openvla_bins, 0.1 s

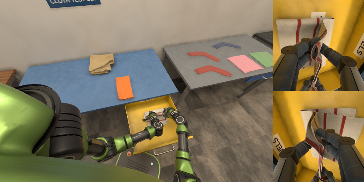R 256 204 946, -19 24 95, 22 96 -19, 0, tips 0 -7 146, 12 4 148, -12 5 147. L 129 228 928, 1 19 98, -22 -96 18, 0, tips 0 6 146, 12 -5 147, -12 -5 147. Base. Head 20 55. Camera 1633, 0 -57 -82

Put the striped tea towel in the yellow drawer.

128 131 129 130 127 128 0 128 128 128 128 128 128 128 128 128 128 131 129 131 127 129 0 128 128 128 128 128 128 128 128 128 128 128 128 128 128
